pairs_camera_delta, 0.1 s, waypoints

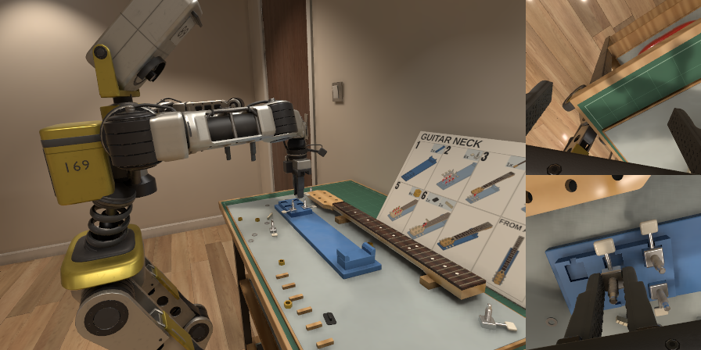R 121 60 1004, 7 97 25, 29 22 -93, 19. L -91 -71 1229, 7 96 25, 87 6 -48, 110. Base. Camera 402, -8 -96 -26

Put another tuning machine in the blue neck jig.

R: position x=+1 y=+5 z=+1 rotation rx=+0.3 ry=+0.6 rz=+0.1 grip=-19 | L: position x=+0 y=-1 z=-1 | base forward=+0 left=+0 turn_left=+0.0
